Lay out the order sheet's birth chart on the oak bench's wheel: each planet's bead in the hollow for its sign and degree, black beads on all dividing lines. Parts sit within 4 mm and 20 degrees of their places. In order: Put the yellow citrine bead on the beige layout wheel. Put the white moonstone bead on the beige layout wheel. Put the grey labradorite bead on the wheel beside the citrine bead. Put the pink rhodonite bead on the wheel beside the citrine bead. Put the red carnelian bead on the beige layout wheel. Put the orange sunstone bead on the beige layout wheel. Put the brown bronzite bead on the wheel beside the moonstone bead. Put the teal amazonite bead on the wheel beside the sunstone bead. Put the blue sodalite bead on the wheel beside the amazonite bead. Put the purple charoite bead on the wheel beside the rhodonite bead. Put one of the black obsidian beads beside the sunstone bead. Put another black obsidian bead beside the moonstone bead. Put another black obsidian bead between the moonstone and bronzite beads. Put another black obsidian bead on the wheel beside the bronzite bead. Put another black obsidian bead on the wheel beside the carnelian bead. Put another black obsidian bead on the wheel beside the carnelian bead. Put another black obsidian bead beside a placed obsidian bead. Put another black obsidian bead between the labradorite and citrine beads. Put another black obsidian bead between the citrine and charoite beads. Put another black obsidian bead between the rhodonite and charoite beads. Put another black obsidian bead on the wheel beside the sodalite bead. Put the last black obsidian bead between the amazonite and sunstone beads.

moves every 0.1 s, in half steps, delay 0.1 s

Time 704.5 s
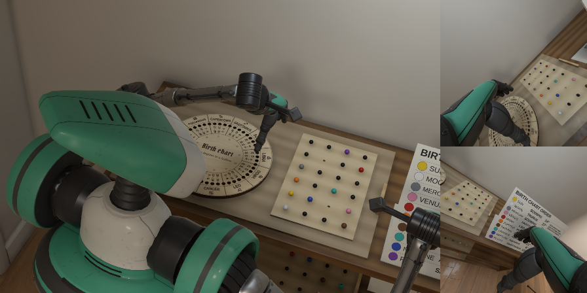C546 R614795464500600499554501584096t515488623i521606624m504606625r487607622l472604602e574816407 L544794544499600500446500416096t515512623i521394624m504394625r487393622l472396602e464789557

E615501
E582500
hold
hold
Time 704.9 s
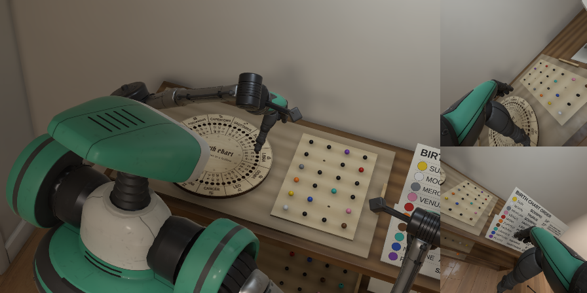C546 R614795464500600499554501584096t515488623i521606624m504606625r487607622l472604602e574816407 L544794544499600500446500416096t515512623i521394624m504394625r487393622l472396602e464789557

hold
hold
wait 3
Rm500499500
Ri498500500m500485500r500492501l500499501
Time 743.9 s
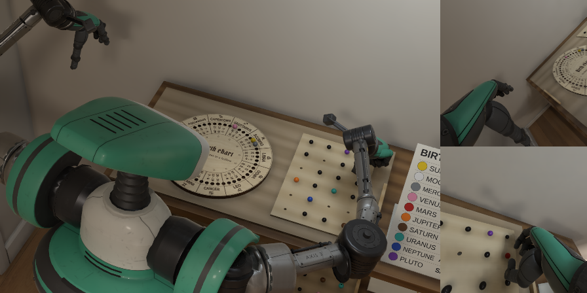C546 R613847565500600500571500570013t517527607i517567608m506543574r490540566l479539560e584795463 L435782597499600500445500416096t515512623i521394624m504394625r487393622l472396602e362779537

R498524501t500503500i500497500
R500518500t500505500i500495500
R498512501
Rt500503500i501495500
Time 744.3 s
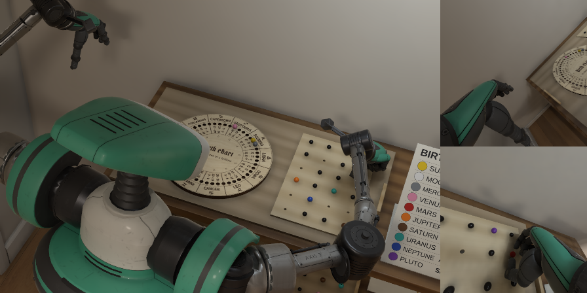C546 R612851565500600500571500570009t517529607i517565608m506543574r490540566l479539560e583796463 L435782597499600500445500416096t515512623i521394624m504394625r487393622l472396602e362779537

Ri501495500
Rt500501500i501495500
Rt500502500i500494500
Rt500503500i500499500
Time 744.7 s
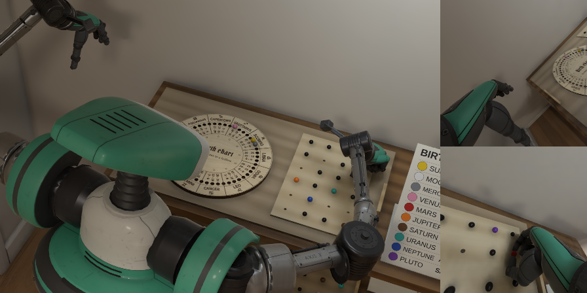C546 R612852565500600500571500570004t517533607i519559608m506543574r490540566l479539560e583797463 L435782597499600500445500416096t515512623i521394624m504394625r487393622l472396602e362779537

Rt500500499i500498499
Rt501501498i501497497m500500497r500500498l500501498
Rr500500497l501500497
Rt500503499i500496498
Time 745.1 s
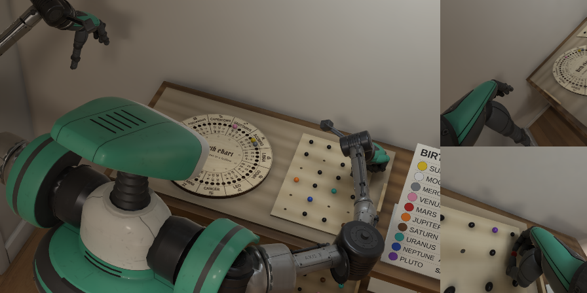C546 R612852565500600500571500570003t518533606i519558608m506543573r490540565l479539559e583797463 L435782597499600500445500416096t515512623i521394624m504394625r487393622l472396602e362779537

R500492500m501500497r500500497l500500498
R500480500m501500497r500500497l500500498
R494468499m500500497
R485460496500498500500m500500497r500501498l500501498
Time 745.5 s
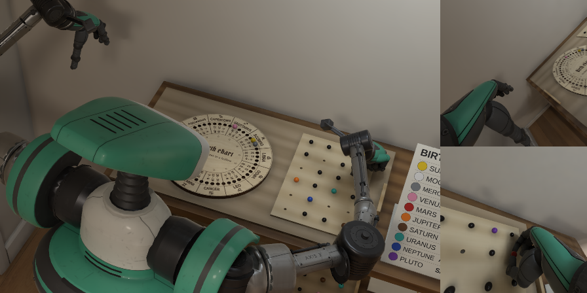C546 R612851565500600500571500570002t517533606i518558608m507543569r490540562l479539556e583796463 L435782597499600500445500416096t515512623i521394624m504394625r487393622l472396602e362779537

R468462493500496500500m500501498
R447472491500494500500e509486481
R423486488500490500500e508490480
R399494485500488500500
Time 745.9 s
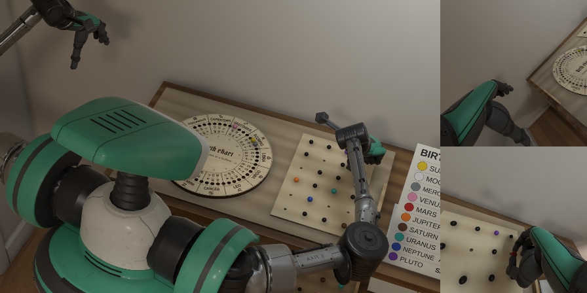C546 R606844564500600500569500572002t517533606i518558608m507544566r490541560l478540554e585794461 L435782597499600500445500416096t515512623i521394624m504394625r487393622l472396602e362779537

R384498481500486500500
R377502481498486501500
R377502481498486501500
R378500483498486501500e499502508
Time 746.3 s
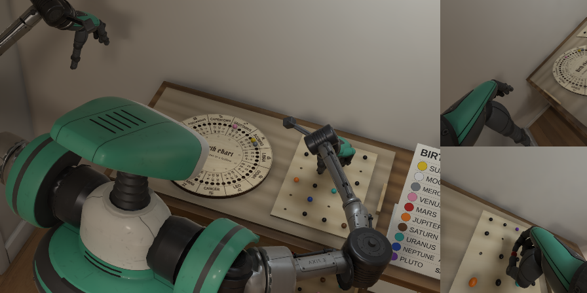C546 R584843561501600501563499578002t517533606i518558608m507544566r490541560l478540554e586794457 L435782597499600500445500416096t515512623i521394624m504394625r487393622l472396602e362778537

R377500481498486501500e496500515
R379500480498486501500
R379500480498486501500
R377502481498486501500
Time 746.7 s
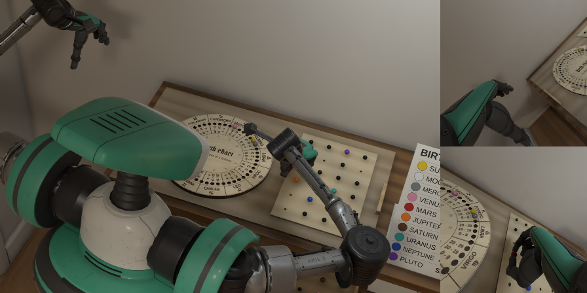C546 R560843557500600501555499583002t517533606i518558608m507544566r490541560l478540554e585795459 L435782597499600500445500416096t515512623i521394624m504394625r487393622l472396602e362778537

R384502484499486498500
R389504485499486498500e479506544
R406506485498488501500e482504540
R426506488498492501500
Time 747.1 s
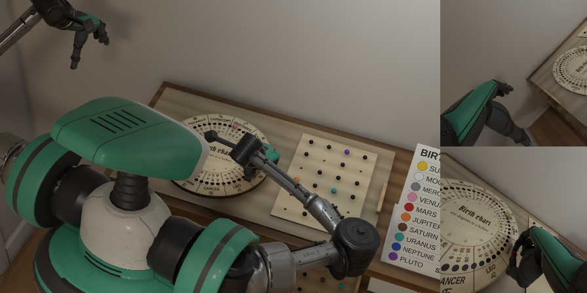C546 R536844554501600500547499588002t517533606i518558608m507544566r490541560l478540554e581797467 L435782597499600500445500416096t515512623i521394624m504394625r487393622l472396602e362778537

R453506492498494501500
R472502498
R486502498
hold
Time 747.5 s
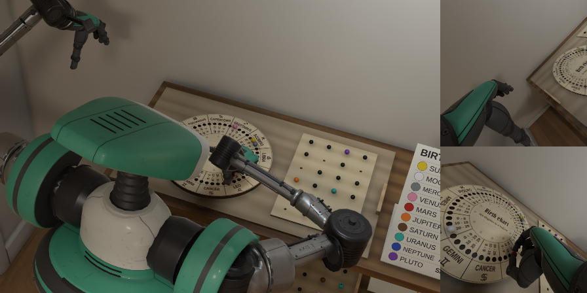C546 R525844552500600500543500590002t517533606i518558608m507544566r490541560l478540554e579798472 L435782597499600500445500416096t515512623i521394624m504394625r487393622l472396602e362779537

hold
R500500500
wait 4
R500506500
R497516500
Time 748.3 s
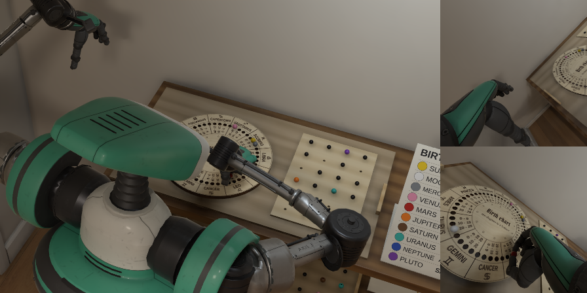C546 R524845552500600500543500590002t517533606i518558608m507544566r490541560l478540554e578799473 L435782597499600500445500416096t515512623i521394624m504394625r487393622l472396602e362779537

R497524500
R499524498i500498499r500501499
R500516500t500501500i500499500r500500499
R500510500t500499500i500501500r500499500
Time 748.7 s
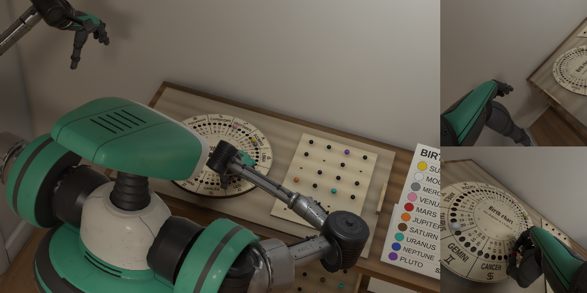C546 R524849552500600500543500590002t517533606i518558608m507544566r490541560l478540554e578800473 L435782597499600500446500416096t515512623i521394624m504394625r487393622l472396602e362779537

Rt500498500i500501500r500499501
R500502500t500497500i500502499
Rt500497501i500502500
Rt500495500i499506500m500500501r500500501l500500501
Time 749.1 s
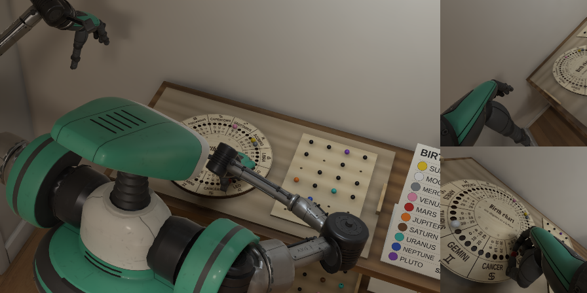C546 R524850552500600500543500590006t517531607i518560608m507544566r490541560l478540554e578801472 L435782597499600500445500416096t515512623i521394624m504394625r487393622l472396602e362779537

Rt500498500m500499504r500500502l500499502
Rt500499499m500499505l501498503
Rm500500505r500500502l501498503
R500494500m500500504r500500502
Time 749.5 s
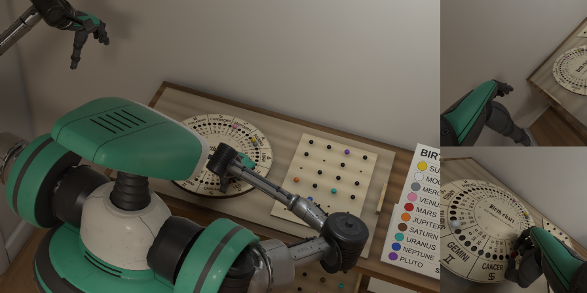C546 R524850552500600500543500590011t517528607i517565608m507543571r490540562l479539556e578801472 L435782597499600500445500416096t515512623i521394624m504394625r487393622l472396602e362779537

R499484498r500500502l500500502
R504474499r500500502
R513470501500498500500r500500502
R530472501t500499500i500501500r500500502l500501501
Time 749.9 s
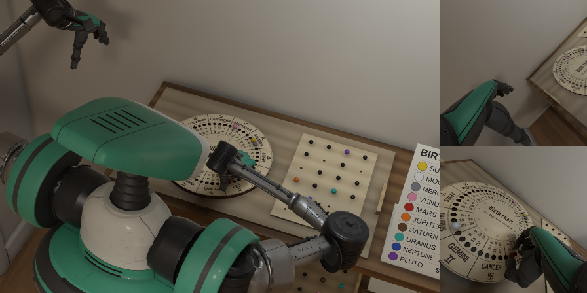C546 R524848552500600500543500590011t517528606i517565608m507543574r490540564l479538558e578800472 L435782597499600500445500416096t515512623i521394624m504394625r487393622l472396602e362779537

R548478503500496500500e520480469
R569486505500494500500e525480456
R589492508500492500500e527482444
R601498508500492500500e526486440
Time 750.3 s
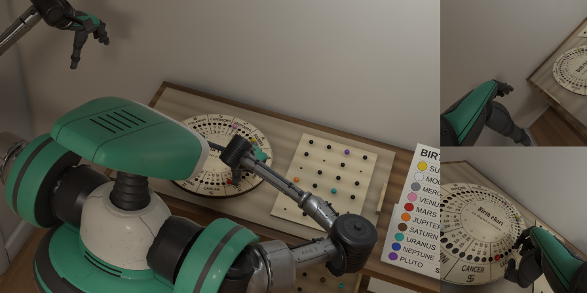C546 R533843553500600500540500592012t517527606i517566608m507543574r490540566l479539559e582797467 L435782597500600500445500416096t515512623i521394624m504394625r487393622l472396602e362778537

R606498509503490500500
R603502508503492500500
R598504507500492500500
R582508506500494500500
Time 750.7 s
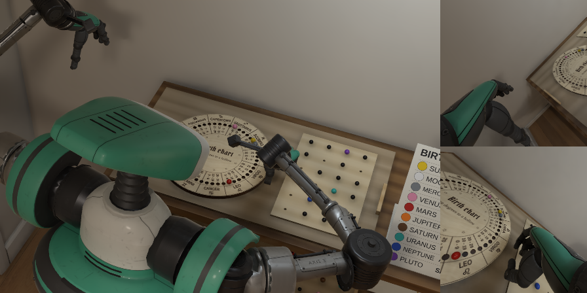C546 R553843554500600500534500594012t517527606i517566608m507543574r490540566l479539559e586795456 L435782597499600500445500416096t515512623i521394624m504394625r487393622l472396602e362778537

R564512504500494500500
R541512503
R524508503
R513504501
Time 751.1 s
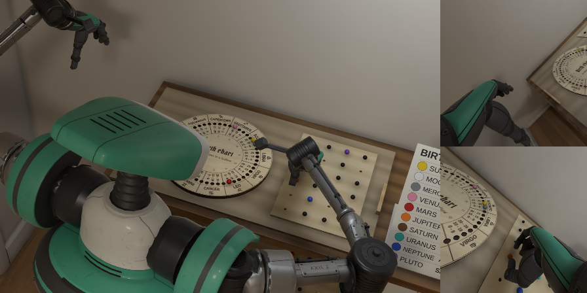C546 R567846555500600499531501595012t517527606i517566608m507543574r490540566l479539559e587795451 L435782597499600500446500416096t515512623i521394624m504394625r487393622l472396602e362778537

hold
R502500499
hold
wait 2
R497508500
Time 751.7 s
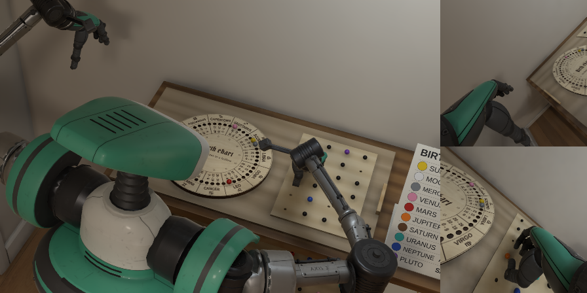C546 R569846556500600500531500595012t517527606i517566608m507543574r490540566l479539559e587795451 L435782597499600500445500416096t515512623i521394624m504394625r487393622l472396602e362778537

R494516499
R494524499
R497524500t500503500i500497500
R500520500t500505500i501495500
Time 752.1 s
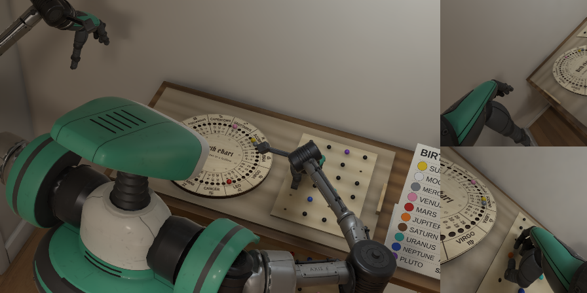C546 R568850556500600500531500595012t517527606i517566608m507543574r490540566l479539559e587796451 L435782597499600500445500416096t515512623i521394624m504394625r487393622l472396602e362778537

R500512500i501495500
Ri501494500
Rt500502500i500495500
Ri500495500
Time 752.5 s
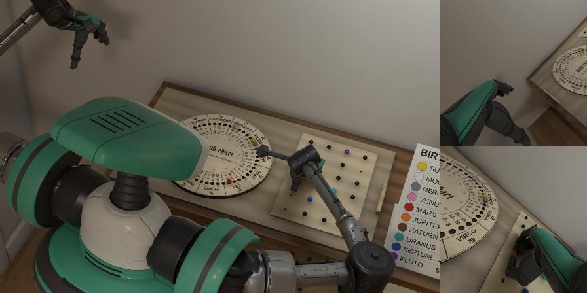C546 R568852556500600500531500595004t517532606i518559608m507543574r490540566l479539559e587797451 L435782597499600500445500416096t515512623i521394624m504394625r487393622l472396602e362778537

Rt500502500i500499500
Rt500499499i500498498
Rt501501498i501497497m500500498r500500498l500500498
Ri501496498m500500497r500500497
